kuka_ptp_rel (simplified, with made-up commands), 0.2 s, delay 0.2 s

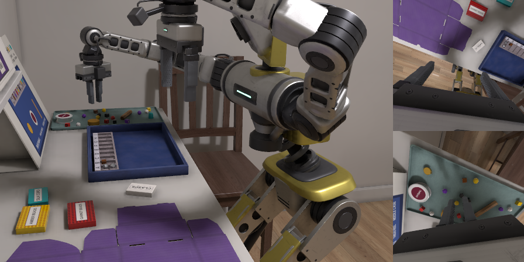R joints 105 78 -90 86 -88 105 -106, 406 -486 66, 0 0 -100, -91 -42 0, 20. L joints 145 41 -109 91 -49 108 -130, 378 205 263, 0 0 -100, 0 -100 0, 110. Torso joints 226. Base. Camera 674 960 456, -39 -86 -33, -92 40 2

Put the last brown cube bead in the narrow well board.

R: PTP_REL {A1 -0.99, A2 0.45, A3 -0.40, A4 -0.17, A5 -0.45, A6 -1.25, A7 0.05}
